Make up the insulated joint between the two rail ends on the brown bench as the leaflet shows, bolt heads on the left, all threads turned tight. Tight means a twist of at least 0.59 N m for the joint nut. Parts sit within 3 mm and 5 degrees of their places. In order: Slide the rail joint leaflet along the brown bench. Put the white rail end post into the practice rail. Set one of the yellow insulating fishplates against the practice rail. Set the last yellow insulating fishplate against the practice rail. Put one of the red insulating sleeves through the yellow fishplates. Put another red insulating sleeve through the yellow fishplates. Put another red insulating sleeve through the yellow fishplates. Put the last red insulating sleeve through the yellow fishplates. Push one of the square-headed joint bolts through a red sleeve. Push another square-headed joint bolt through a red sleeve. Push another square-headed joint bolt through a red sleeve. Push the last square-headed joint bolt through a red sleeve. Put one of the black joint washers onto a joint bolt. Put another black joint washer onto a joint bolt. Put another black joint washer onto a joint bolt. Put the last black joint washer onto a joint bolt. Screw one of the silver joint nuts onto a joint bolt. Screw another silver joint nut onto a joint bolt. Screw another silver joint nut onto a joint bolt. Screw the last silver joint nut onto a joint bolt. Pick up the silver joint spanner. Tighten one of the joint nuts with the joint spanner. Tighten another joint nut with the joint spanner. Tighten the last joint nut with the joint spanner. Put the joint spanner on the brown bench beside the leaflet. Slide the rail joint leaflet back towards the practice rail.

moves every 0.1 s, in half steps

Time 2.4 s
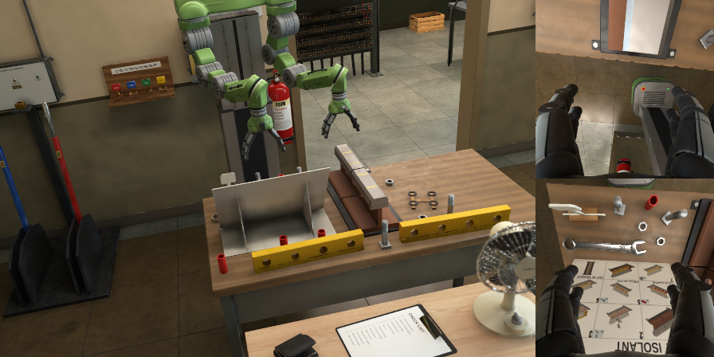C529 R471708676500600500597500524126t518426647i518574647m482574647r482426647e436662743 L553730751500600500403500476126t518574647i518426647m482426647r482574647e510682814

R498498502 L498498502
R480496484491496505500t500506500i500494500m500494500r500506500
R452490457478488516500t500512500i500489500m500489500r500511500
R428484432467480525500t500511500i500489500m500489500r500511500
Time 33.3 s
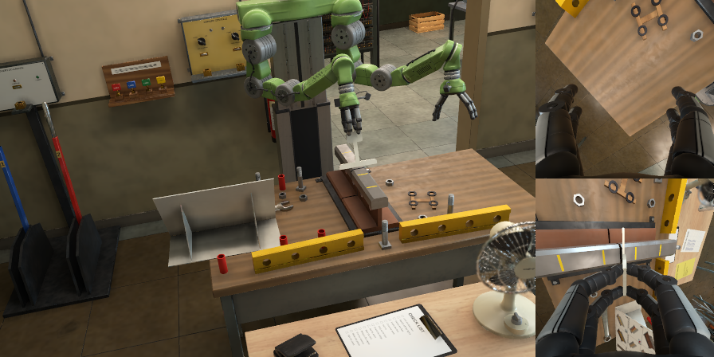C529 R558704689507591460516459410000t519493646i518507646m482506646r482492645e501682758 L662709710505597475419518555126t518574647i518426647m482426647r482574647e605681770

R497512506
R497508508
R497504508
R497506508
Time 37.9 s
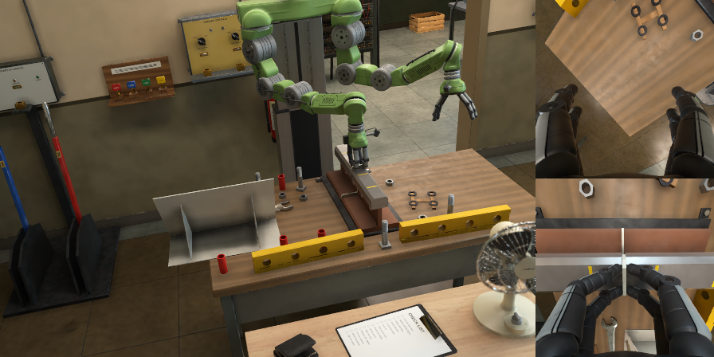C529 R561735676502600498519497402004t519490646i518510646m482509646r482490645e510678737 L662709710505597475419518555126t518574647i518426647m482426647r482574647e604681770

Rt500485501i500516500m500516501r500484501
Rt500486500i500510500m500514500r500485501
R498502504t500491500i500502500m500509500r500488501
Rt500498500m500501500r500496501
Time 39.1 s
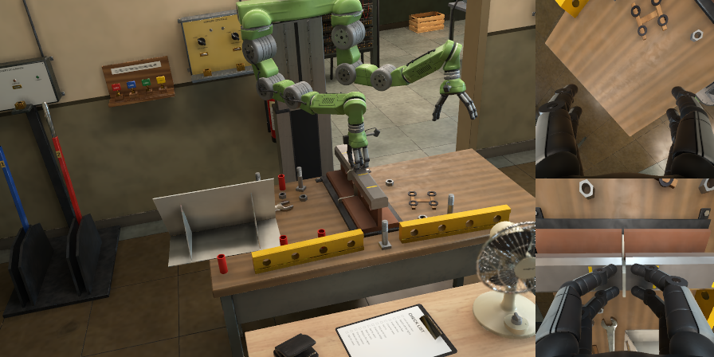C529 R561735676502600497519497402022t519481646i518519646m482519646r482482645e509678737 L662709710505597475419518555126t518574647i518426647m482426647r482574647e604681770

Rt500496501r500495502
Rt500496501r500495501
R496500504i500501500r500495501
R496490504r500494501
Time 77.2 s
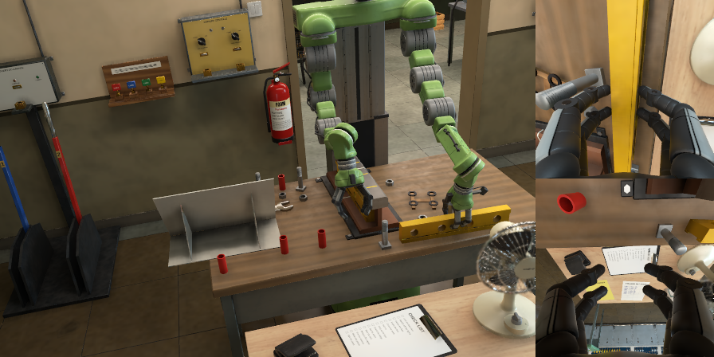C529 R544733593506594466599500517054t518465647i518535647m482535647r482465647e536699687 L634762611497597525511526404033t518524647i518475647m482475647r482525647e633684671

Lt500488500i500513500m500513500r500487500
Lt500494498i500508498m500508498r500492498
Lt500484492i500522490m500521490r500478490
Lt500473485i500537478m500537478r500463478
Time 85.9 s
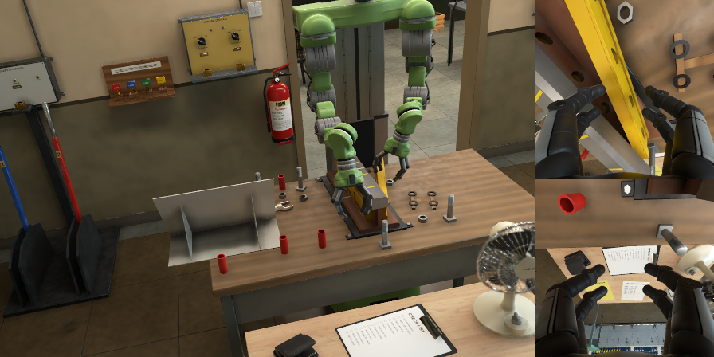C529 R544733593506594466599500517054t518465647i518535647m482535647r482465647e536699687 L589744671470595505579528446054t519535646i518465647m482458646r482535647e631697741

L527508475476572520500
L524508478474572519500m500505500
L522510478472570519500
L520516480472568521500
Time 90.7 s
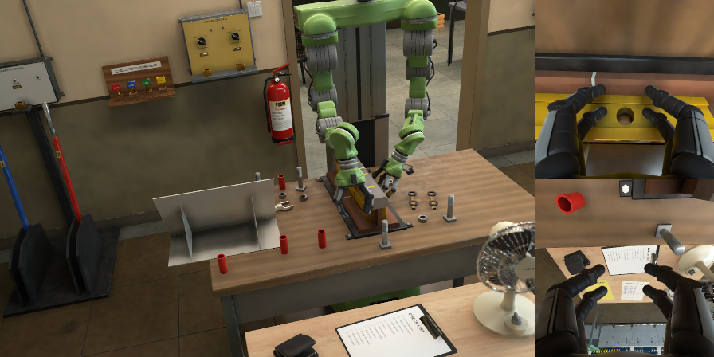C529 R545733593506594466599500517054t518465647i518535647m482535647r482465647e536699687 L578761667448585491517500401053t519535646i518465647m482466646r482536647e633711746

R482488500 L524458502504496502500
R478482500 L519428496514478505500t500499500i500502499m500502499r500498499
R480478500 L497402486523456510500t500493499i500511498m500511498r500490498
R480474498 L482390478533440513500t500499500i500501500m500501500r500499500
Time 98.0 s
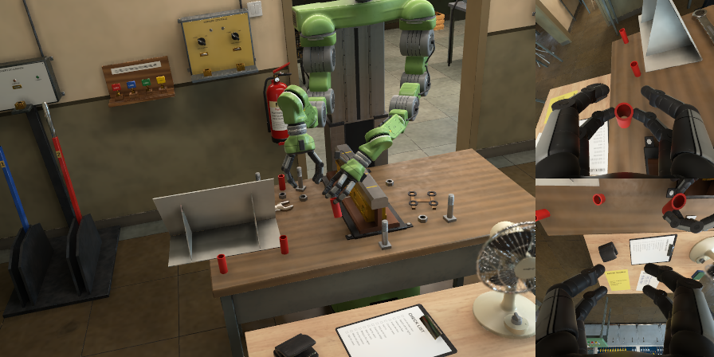C529 R506696588505595470599500517054t518465647i518535647m482535647r482465647e520674672 L530727614429563469496540592043t519530646i518470647m482481645r482518644e610690702

L589474537449558467500
L589488539449560467500
L587496539451562467500
L583496536453562469500
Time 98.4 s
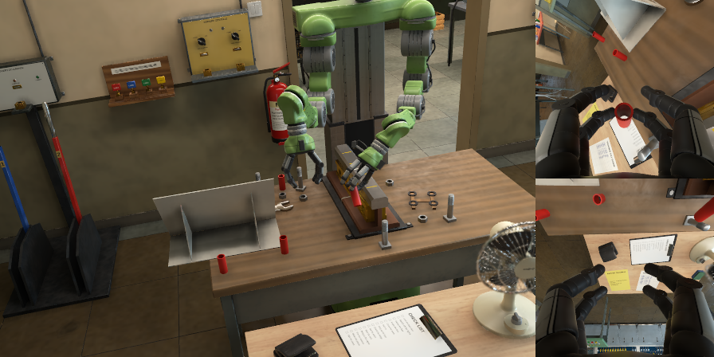C529 R506696588505595470599500516054t518465647i518535647m482535647r482465647e520674672 L547723621433569473541564565043t519530646i518470647m482481645r482518644e618693709

L583498536453564469500
L583500536453564469500
L581500536455566471500
L581498536457566472500
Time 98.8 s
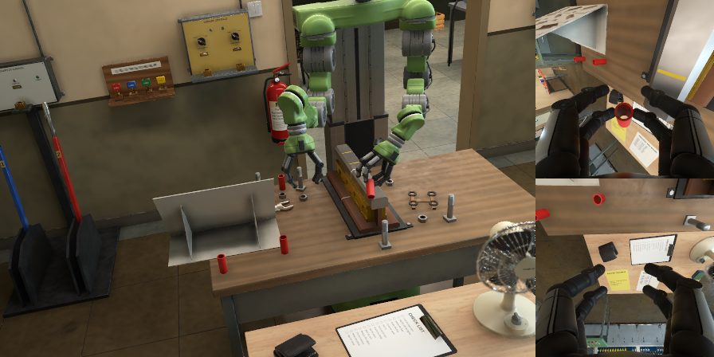C529 R506696588505595470599500516054t518465647i518535647m482535647r482465647e520674672 L564723628437575478573566516043t519530646i518470647m482481645r482518644e624696715

L583498536456568474500
L585500537458568474500
L585506537458570476500
L583516536460570476500
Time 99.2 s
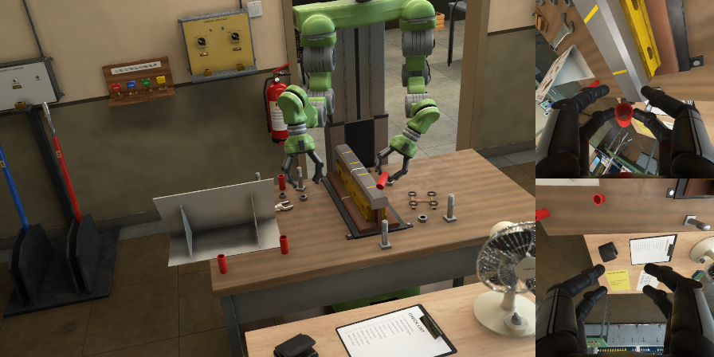C529 R506696588505595470599500516054t518465647i518535647m482535647r482465647e520674672 L580724635442580483579549462043t519530646i518470647m482481645r482518644e628697719

L581536536460572476500
L577556534462572478500
L565580531464572478500
L554596524466570480500
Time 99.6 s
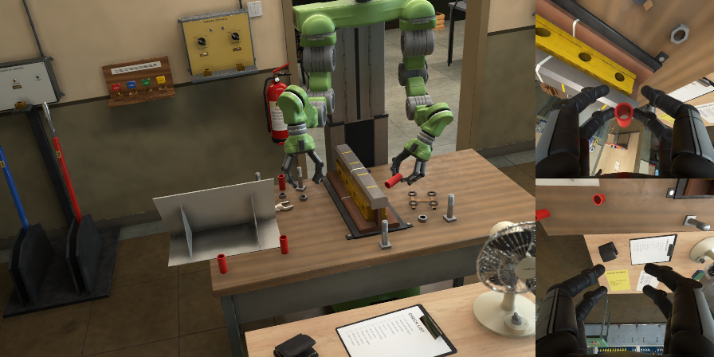C529 R506696588505595470599500516054t518465647i518535647m482535647r482465647e520674672 L596735642447584488553521418043t519530646i518470647m482481645r482518644e631702724

L542610520470566483500
L530610517473556485500
L503584510483536490500
L476550502492516495500
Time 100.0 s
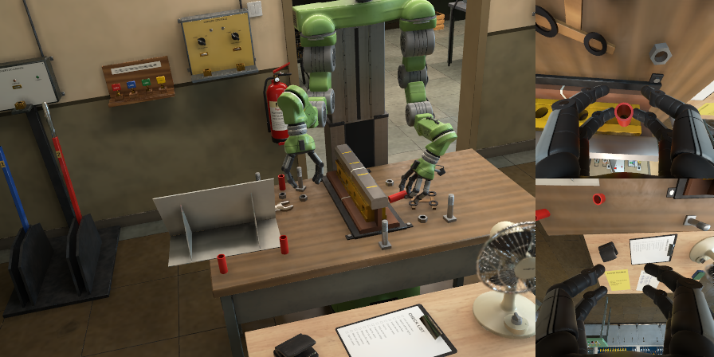C529 R506696588505595470599500516054t518465647i518535647m482535647r482465647e520674672 L601756645452587492518502402043t519530646i518470647m482481645r482518644e631710727

L472522499
hold
L500500502498498500500
hold
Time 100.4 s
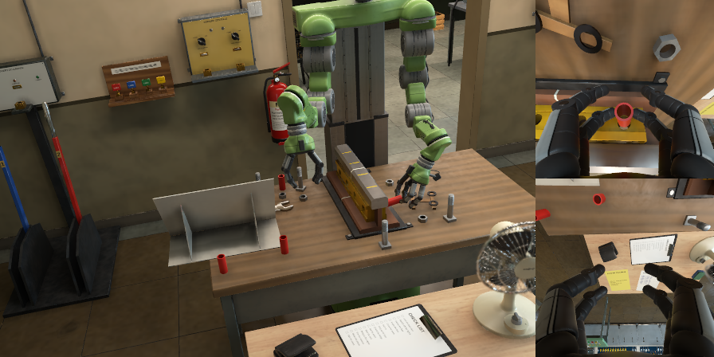C529 R506696588505595470599500516054t518465647i518535647m482535647r482465647e520674672 L598759644452588492517500401043t519530646i518470647m482481645r482518644e630710726

hold
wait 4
L500500502
hold
hold
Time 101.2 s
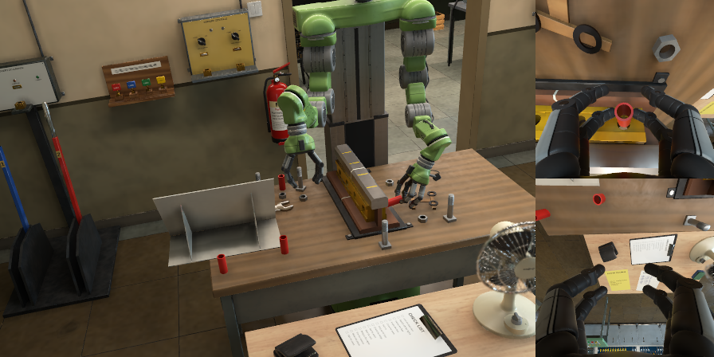C529 R506696588505595470599500516054t518465647i518535647m482535647r482465647e520674672 L598759644452588492517500401043t519530646i518470647m482481645r482518644e630711727

hold
L494500499500504502500
L488502499500506504500
L486502499
L490500499
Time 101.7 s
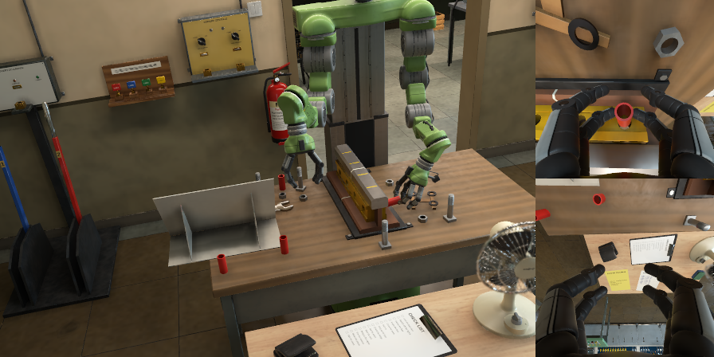C529 R506696588505595470599500516054t518465647i518535647m482535647r482465647e520674672 L596759644451587493514500401043t519530646i518470647m482481645r482518644e630711725

L492498499
L494498501
L496498502500500504500
L500500502499500508500
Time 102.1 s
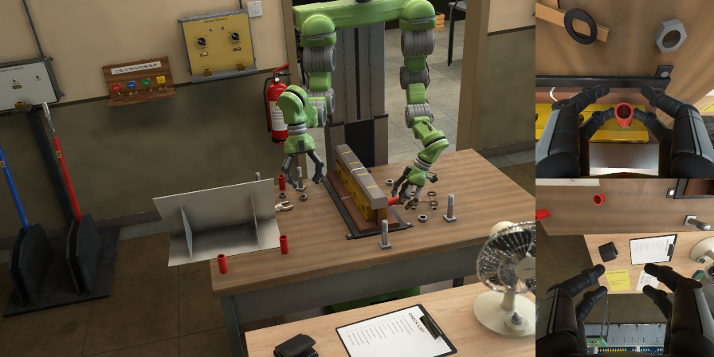C529 R506696588505595470599500516054t518465647i518535647m482535647r482465647e520674672 L594759644450586493514500401043t519530646i518470647m482481645r482518644e630711725

L500504502497500512500
L496508502497500512500
L492510501499500514500
L492510499498502516500
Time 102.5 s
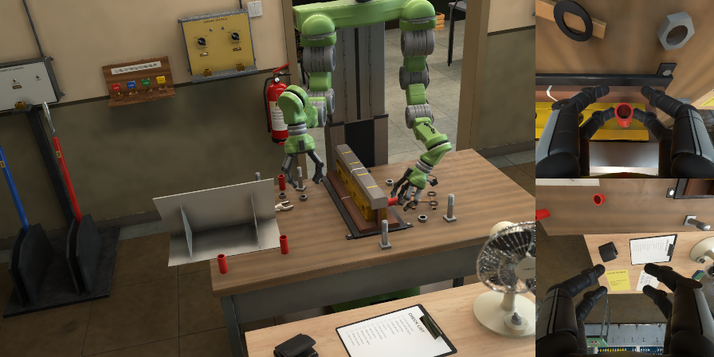C529 R506696588505595470599500516054t518465647i518535647m482535647r482465647e520674672 L593761643443582492514500401043t519530646i518470647m482481645r482518644e631712726

L496508500
L498502500498500504500
hold
hold
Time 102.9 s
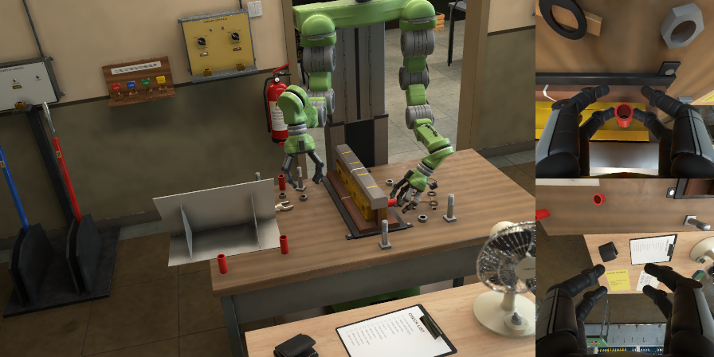C529 R506696588505595470599500516054t518465647i518535647m482535647r482465647e520674672 L592762643439579492514500401043t519530646i518470647m482481645r482518644e631712726

hold
L496498498500506502500
L491498493498510502500
L487498493498508502500
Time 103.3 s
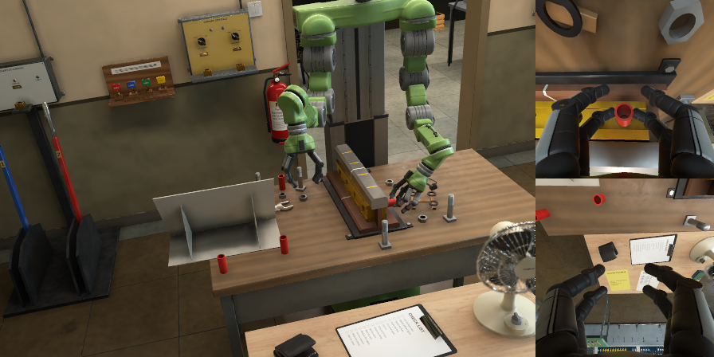C529 R506696588505595470599500516054t518465647i518535647m482535647r482465647e520674672 L591761642439579493510500401043t519530646i518470647m482481645r482518644e631712724

L486498497500504500500
L490494499501500494500
L496492502501500490500
L498496502500500498500
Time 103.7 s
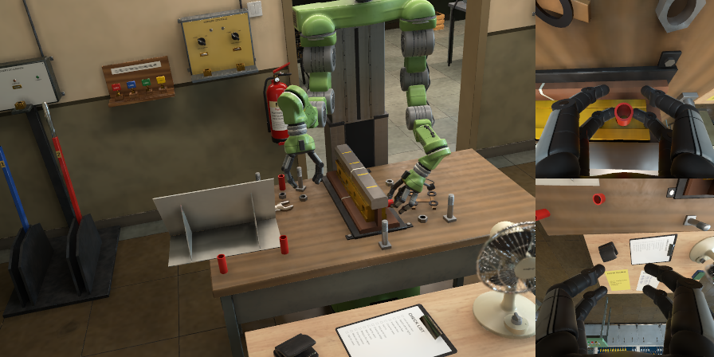C529 R506696588505595470599500516054t518465647i518535647m482535647r482465647e520674672 L589761641441581494509500400043t519530646i518470647m482481645r482518644e630711722

L500502502499500508500
L502508502499500514500
L500508502499500514500
L500500502500500504500
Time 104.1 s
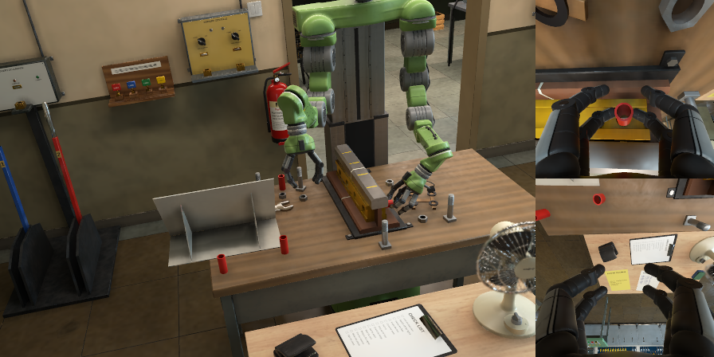C529 R506696588505595470599500516054t518465647i518535647m482535647r482465647e520674672 L588762641437577494509500400043t519530646i518470647m482481645r482518644e630712723

L500494502499500492500
L500488502499500486500
L498490502501500488500
L498496502500500496500
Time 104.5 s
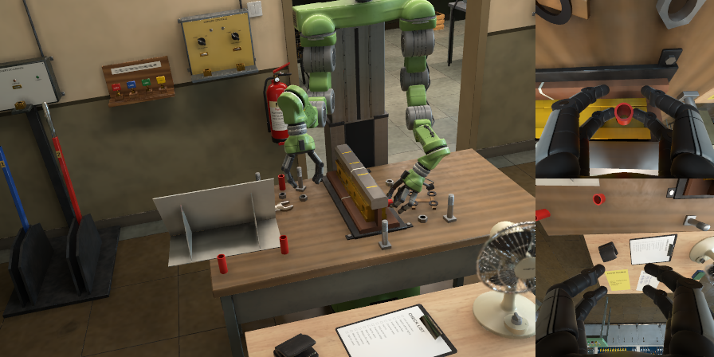C529 R506696588505595470599500516054t518465647i518535647m482535647r482465647e520674672 L588761641441581494509499400043t519530646i518470647m482481645r482518644e630711722

L500504502499500508500
L502508502499500514500
L500506502499500514500
L500500502500500504500
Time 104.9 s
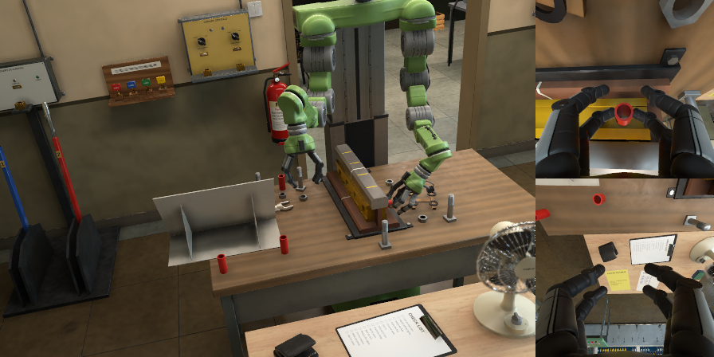C529 R506696588505595470599500516054t518465647i518535647m482535647r482465647e520674672 L587762641436576494509499400043t519530646i518470647m482481645r482518644e630712723

L498496502501498494500
L490494501501498492500
L482496502500498496500
L480498502
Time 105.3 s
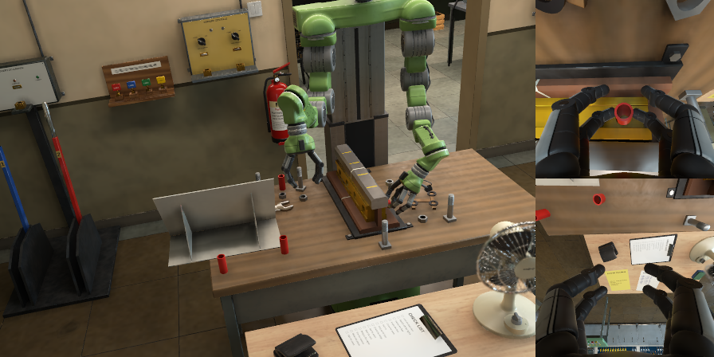C529 R506696588505595470599500516054t518465647i518535647m482535647r482465647e520674672 L586761641439579494510500400043t519530646i518470647m482481645r482518644e630712723

L480498502500498500500
L488498501
hold
hold
Lm500514495r500487495
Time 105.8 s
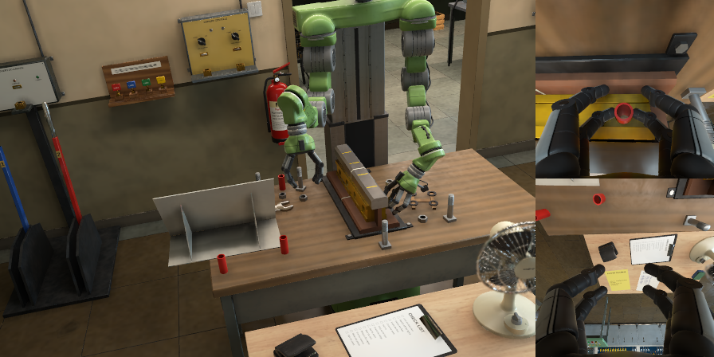C529 R506696588505595470599500516054t518465647i518535647m482535647r482465647e520674672 L583761641439579493510500401043t519530646i518470647m482481645r482518644e629712722

Lm500505499r500495499
Lm500499500r500501500
Lt500502500i500498500m500499500r500501500
Lt500503500i500497500m500499500r500501500
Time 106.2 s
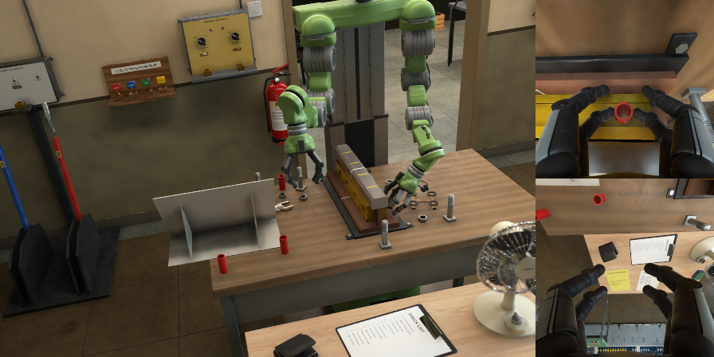C529 R506696588505595470599500516054t518465647i518535647m482535647r482465647e520674672 L583761641439579493510500401045t519531646i518470647m482478645r482520644e629712722

Lt500503500i500497500m500498500r500502500
Lt500501500i500499500
Lt500499500
L504500502m500493500r500507501
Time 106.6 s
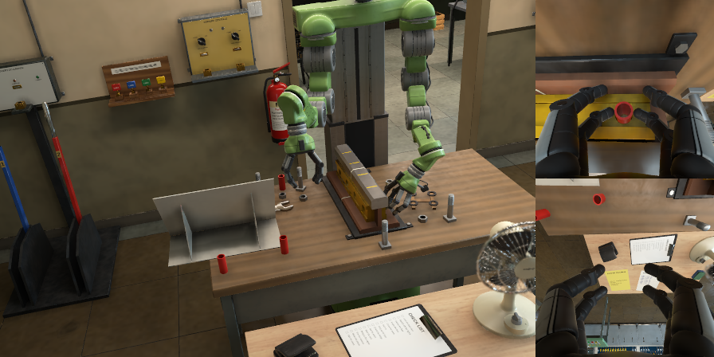C529 R506696588505595470599500516054t518465647i518535647m482535647r482465647e520674672 L583761641439579493510500401048t519532646i518468647m482477645r482522645e629712722

L521500506m500493501r500508502
L537500510m500494501r500508502
L533498507m500496501
hold
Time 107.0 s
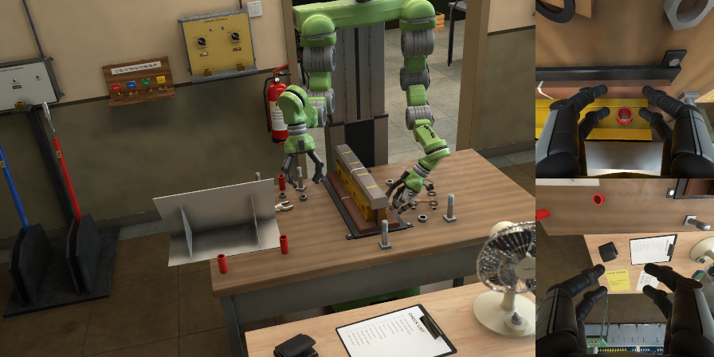C529 R506696588505595470599500516054t518465647i518535647m482535647r482465647e520674672 L588761642438579493511500401048t519531646i518468647m482469646r482530647e630712724

hold
Lr500501500
L499500506
L498498524501492494500
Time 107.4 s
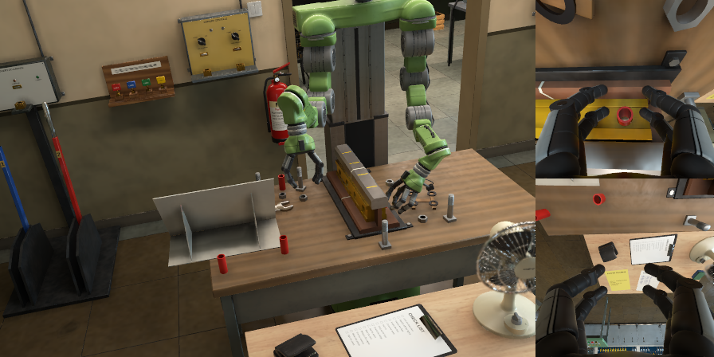C529 R506696588505595470599500516054t518465647i518535647m482535647r482465647e520674672 L588761642439579493510500401048t519531646i518468647m482469647r482531647e630712724

L494494540501486490500
L484494535
L477496514500496498500
L472500499
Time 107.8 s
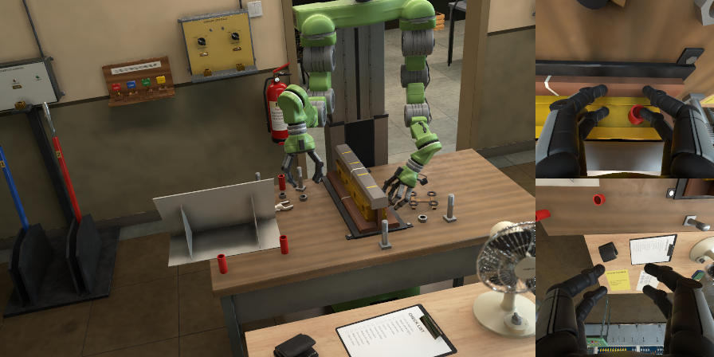C529 R506695588505595470599500516054t518465647i518535647m482535647r482465647e520674672 L584761648443582490517500401048t519531646i518468647m482469647r482531647e630712731

L474500495
L484500496
L494498499
hold
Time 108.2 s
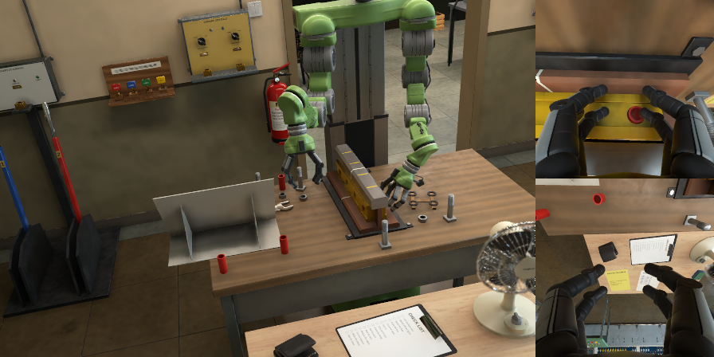C529 R506696588505595470599500516054t518465647i518535647m482535647r482465647e520674672 L581761647443582490517500401048t519531646i518468647m482469647r482531647e629712729

hold
hold
hold
L528486503498502500500t500499500i500502500m500501500r500499500
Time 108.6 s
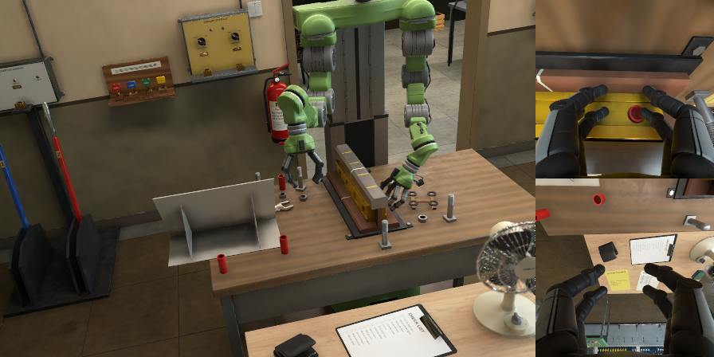C529 R506696588505595470599500516054t518465647i518535647m482535647r482465647e520674672 L582761647443581490517500401047t519531646i518468647m482469647r482531647e629712729

L548468503492508497500t500496499i500506499m500506499r500494499
L539438494473524489500t500491498i500513497m500513497r500487497
L514414481456540481500t500487497i500518495m500519495r500481495
L497408470446550474500t500503501i500496501m500496501r500505501
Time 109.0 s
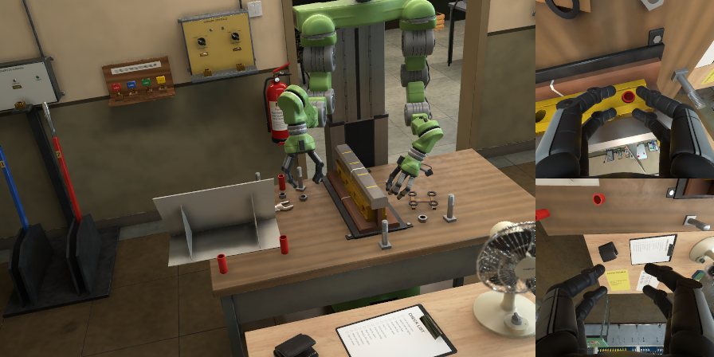C529 R506696588505595470599500516054t518465647i518535647m482535647r482465647e520674672 L588747644448583482497477403023t518521644i518482643m482483643r482517643e630711730

L490420461445552470500
L488428457445552468500r500512503
L489432453449552467500
L489430451451554465500
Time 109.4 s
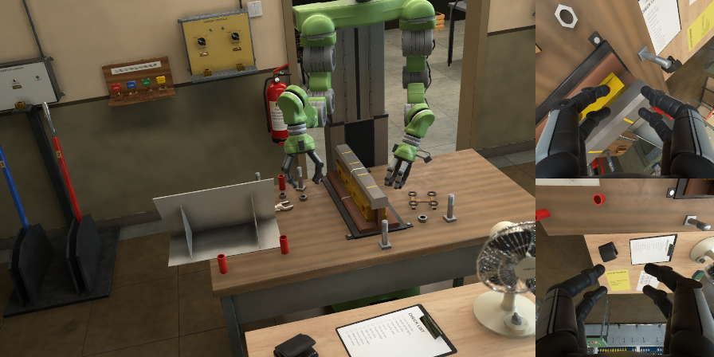C529 R506696588505595470599500516054t518465647i518535647m482535647r482465647e520674672 L586733634458585469455450426043t519530646i518470646m482471646r482529647e628710725

L489428451453552463500
L490432455463540468500
L492444463476528477500
L494468479487514489500
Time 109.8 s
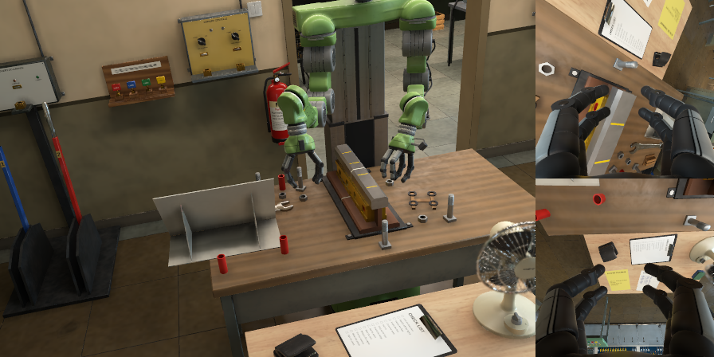C529 R506696588505595470599500516054t518465647i518535647m482535647r482465647e520674672 L584720625465585459428448454044t519530646i518470646m482471646r482529647e624707715

hold
L502498502
hold
hold
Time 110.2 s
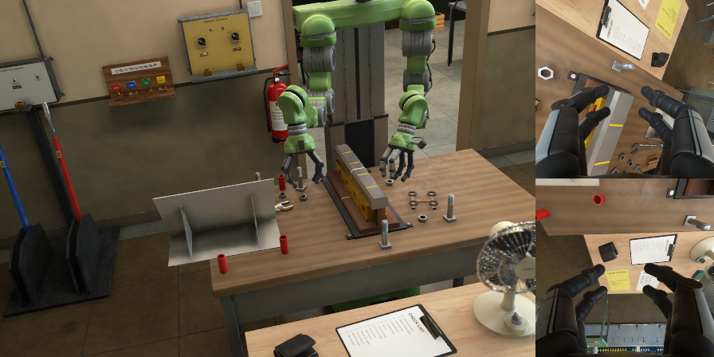C529 R506696588505595470599500516054t518465647i518535647m482535647r482465647e520674672 L584720624466584458428448454044t519530646i518470646m482471646r482529647e624706714

hold
B499498500
B496492500
B491483500
B486474500
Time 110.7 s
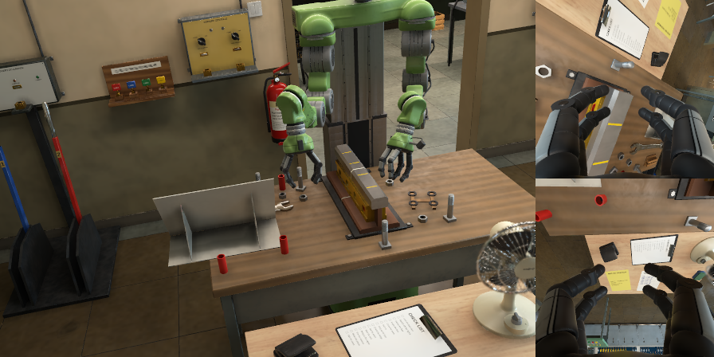C529 R504696588504595470599501516054t518465647i518535647m482535647r482465647e517674673 L582720625465584459428448454044t519530646i518470646m482471646r482529647e620706716

B482466500
B478458500
B474451501
B471446501
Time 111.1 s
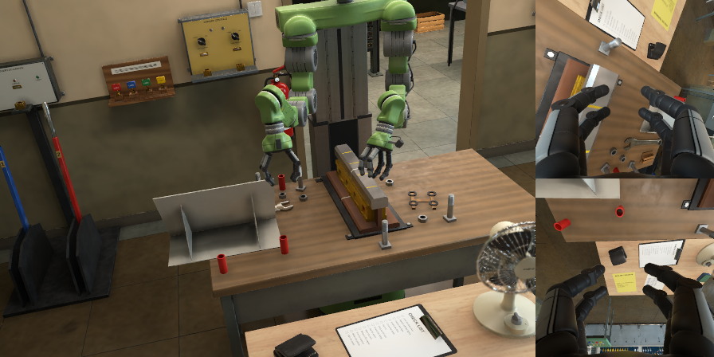C529 R485695595504595470599501516054t518465647i518535647m482535647r482465647e499674679 L563720631466584458428448454044t519530646i518470646m482471646r482529647e603706722

B469442500
B468440500
Le497506490 B468438500
B468438500
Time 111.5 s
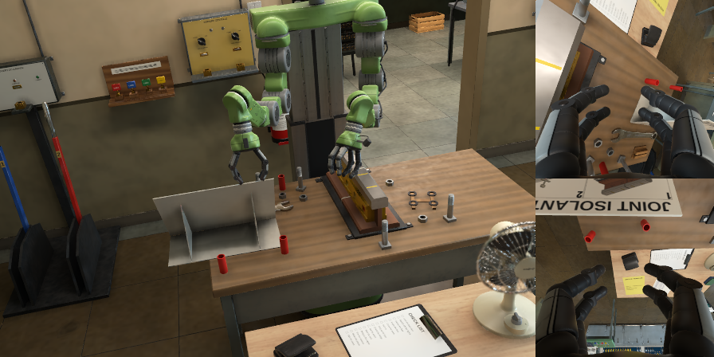C529 R459696603505595470599500517054t518465647i518535647m482535647r482465647e473674687 L537720640466584458428448454044t519530646i518470646m482471646r482529647e577707730

B468439500
B469442501
B472447501
B475453500
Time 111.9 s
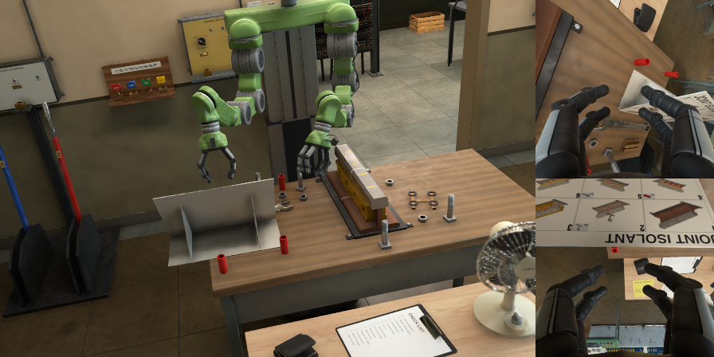C529 R433696611505595470599500517054t518465647i518535647m482535647r482465647e448674695 L511720648466584458428448454044t519530646i518470646m482471646r482529647e551707738

B478460500
B482467500
B487475500
B492484500
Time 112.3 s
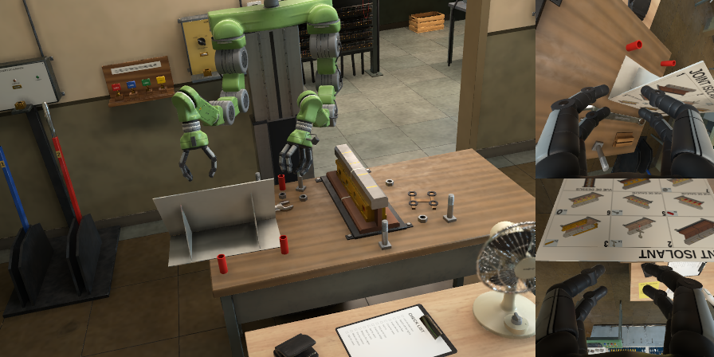C529 R418696617505595470599500517054t518465647i518535647m482535647r482465647e433674700 L496720653466584458428448454044t519530646i518470646m482471646r482529647e536707743

B496493500
hold
hold
hold
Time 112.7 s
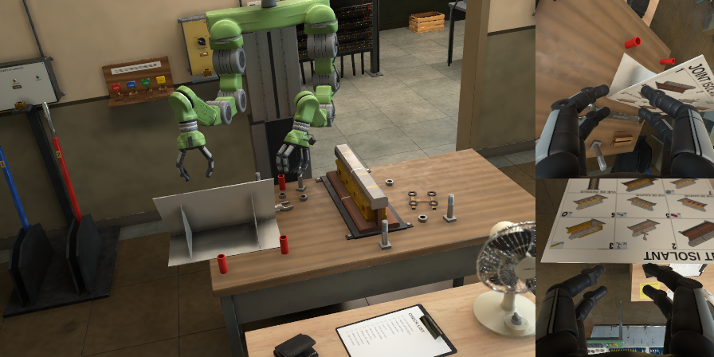C529 R417696617505595470599500517054t518465647i518535647m482535647r482465647e431674701 L495720654466584458428448454044t519530646i518470646m482471646r482529647e534707744

hold
hold
hold
hold
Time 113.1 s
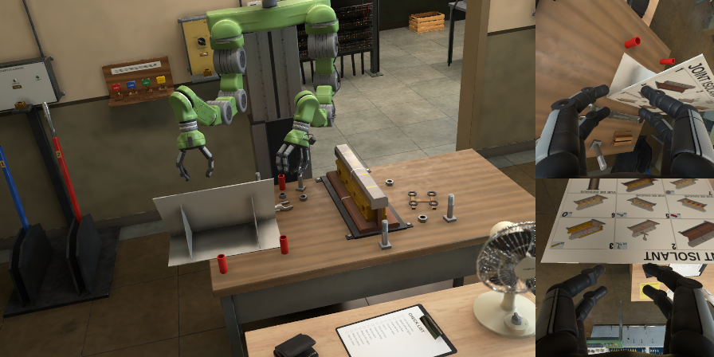C529 R416696617505595470599500517054t518465647i518535647m482535647r482465647e430674701 L494720654466584458428448454044t519530646i518470646m482471646r482529647e534707744

hold
hold
hold
L502468502505482511500
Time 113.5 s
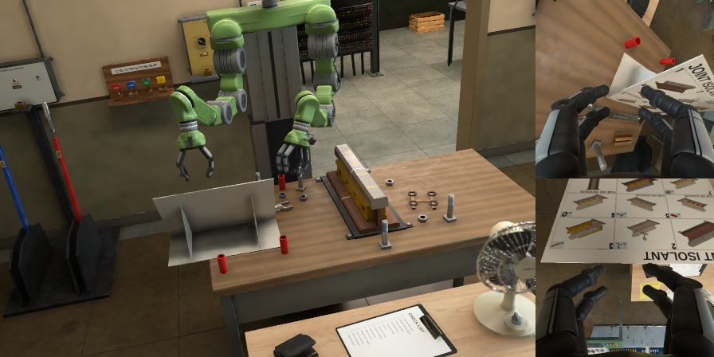C529 R417696617505595470599500517054t518465647i518535647m482535647r482465647e430674701 L495720654466584458428448454044t519530646i518470646m482471646r482529647e534707744

L502434500512464521500
L506412499519446534500
L509410495524438541500
L507414487526434545500
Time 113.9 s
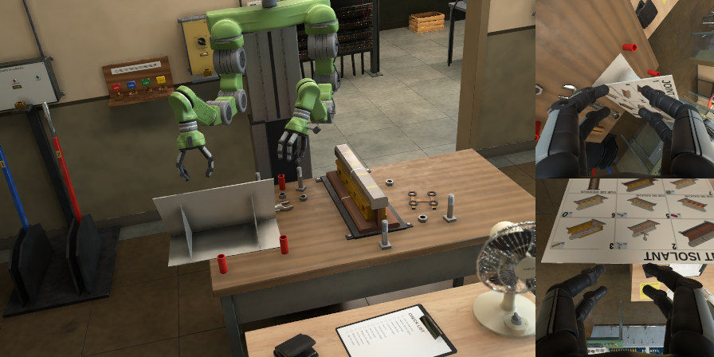C529 R416696617505595470599500517054t518465647i518535647m482535647r482465647e430674701 L495707653463582456454443432044t519530646i518470646m482471646r482529647e534700740

L506422477528434545500
L502436464530434545500
L497448451530434545500
L494466441529434547500
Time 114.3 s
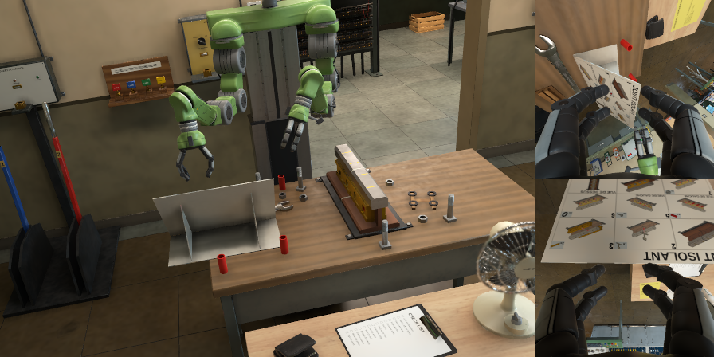C529 R417696617505595470599500517054t518465647i518535647m482535647r482465647e430674701 L495691645458578454515456411044t519530646i518470646m482471646r482530647e534691733

L492480437529436547500
L492490437531436547500
L492496437531436547500
L492502437531436547500
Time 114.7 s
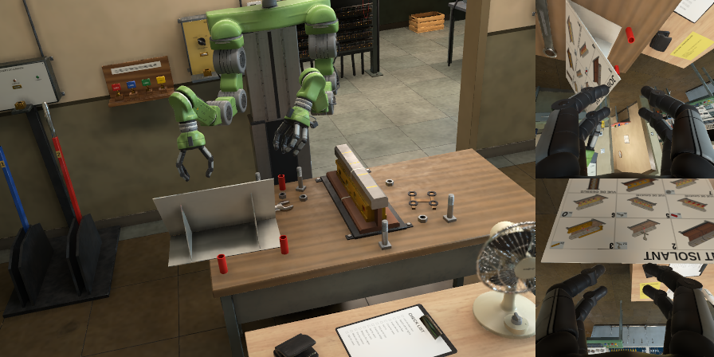C529 R416696617505595470599500517054t518465647i518535647m482535647r482465647e430674701 L493689632454575452563489423044t519530646i518470646m482471646r482530647e533685725

L492502437531438547500
L492504439533438550500
L492502441533440550500
L492504441535440550500
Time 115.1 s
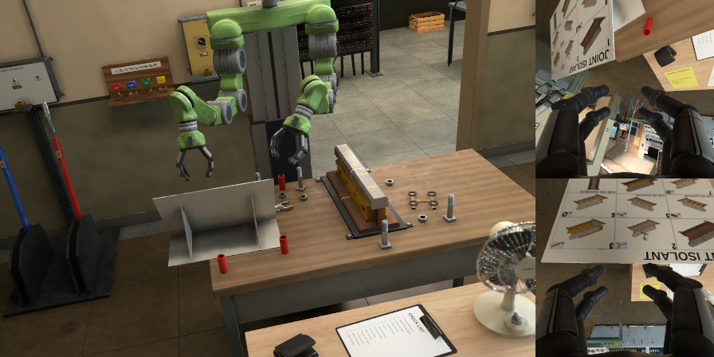C529 R416696617505595470599500517054t518465647i518535647m482535647r482465647e430675701 L491689619451571449586530459044t519530646i518470646m482471646r482530647e533681718

L492506441535440550500
L492512443535440550500
L491520447535442550500
L493528453537442552500
